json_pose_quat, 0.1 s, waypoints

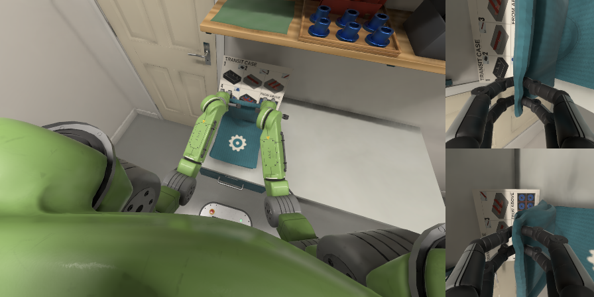R 651 -54 245, 80 0 -60, -60 0 -80, 4, tips 17 -12 145, 18 8 143, -18 9 144, -18 -10 144. L 650 153 247, 80 0 -60, -60 0 -80, 3, tips 19 8 143, 18 -11 145, -18 -12 145, -18 9 144. Base. Camera 94 17 827, 43 12 -90, 27 -96 0
{"right": {"position": [0.651, -0.054, 0.245], "rotation": [0.317, -0.634, 0.631, -0.315], "gripper": 0.004, "thumb": [0.017, -0.012, 0.145], "index": [0.018, 0.008, 0.143], "middle": [-0.018, 0.009, 0.144], "ring": [-0.018, -0.010, 0.144]}, "left": {"position": [0.650, 0.153, 0.247], "rotation": [0.316, -0.633, 0.631, -0.318], "gripper": 0.003, "thumb": [0.019, 0.008, 0.143], "index": [0.018, -0.011, 0.145], "middle": [-0.018, -0.012, 0.145], "ring": [-0.018, 0.009, 0.144]}, "base": [0.000, 0.000, 0.000]}

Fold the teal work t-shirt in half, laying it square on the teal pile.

{"right": {"position": [0.633, -0.054, 0.232], "rotation": [0.317, -0.634, 0.633, -0.311], "gripper": 0.000, "thumb": [0.018, 0.013, 0.130], "index": [0.018, -0.024, 0.122], "middle": [-0.018, -0.025, 0.122], "ring": [-0.018, 0.026, 0.121]}, "left": {"position": [0.632, 0.152, 0.234], "rotation": [0.314, -0.634, 0.633, -0.315], "gripper": 0.000, "thumb": [0.018, -0.013, 0.131], "index": [0.018, 0.024, 0.122], "middle": [-0.018, 0.026, 0.121], "ring": [-0.018, -0.025, 0.121]}}
